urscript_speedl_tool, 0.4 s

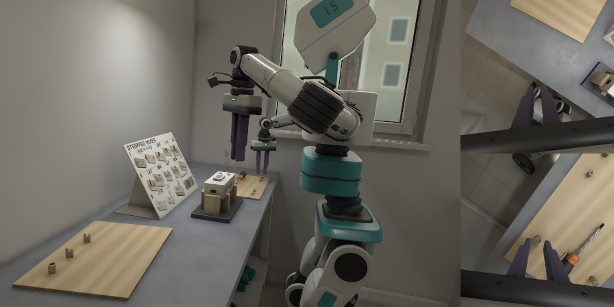R 192 421 1667, 0 100 0, -96 0 -26, 28. L 31 178 868, -1 100 0, -48 0 88, 15. Base. Camera 486, 1 20 98, 100 -6 0

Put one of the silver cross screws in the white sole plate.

speedl(in_tool([0.001, -0.002, 0.058, 0.00, 0.00, 0.00]), a=5) # right
rq_move(198) # right
speedl(in_tool([0.000, 0.000, 0.000, 0.00, 0.00, 0.00]), a=5) # left
rq_move(225) # left
set_base([0.000, 0.000, 0.000])
